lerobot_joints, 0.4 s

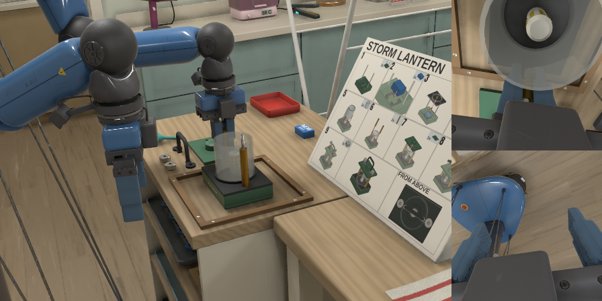R joints 27 -13 128 0 -114 -27, 312 -334 160, 1 0 -100, 0 -100 0, 94. L joints -28 14 82 0 -96 -47, 473 4 78, 0 0 -100, -97 -25 0, 14. Torso joints 841. Base. Camera 404 -1068 539, 6 91 -40, 99 -10 -8
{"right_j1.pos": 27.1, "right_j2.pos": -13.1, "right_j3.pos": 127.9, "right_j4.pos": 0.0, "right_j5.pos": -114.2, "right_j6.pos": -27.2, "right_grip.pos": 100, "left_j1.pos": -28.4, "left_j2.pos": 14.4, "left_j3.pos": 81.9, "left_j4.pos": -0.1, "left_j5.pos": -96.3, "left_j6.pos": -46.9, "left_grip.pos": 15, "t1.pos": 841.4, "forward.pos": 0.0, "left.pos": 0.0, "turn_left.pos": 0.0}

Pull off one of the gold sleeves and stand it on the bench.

{"right_j1.pos": 27.1, "right_j2.pos": -13.1, "right_j3.pos": 127.9, "right_j4.pos": 0.1, "right_j5.pos": -114.2, "right_j6.pos": -27.2, "right_grip.pos": 100, "left_j1.pos": -28.4, "left_j2.pos": 14.5, "left_j3.pos": 85.2, "left_j4.pos": -0.1, "left_j5.pos": -99.7, "left_j6.pos": -46.9, "left_grip.pos": 0, "t1.pos": 841.5, "forward.pos": 0.0, "left.pos": -0.1, "turn_left.pos": 0.0}
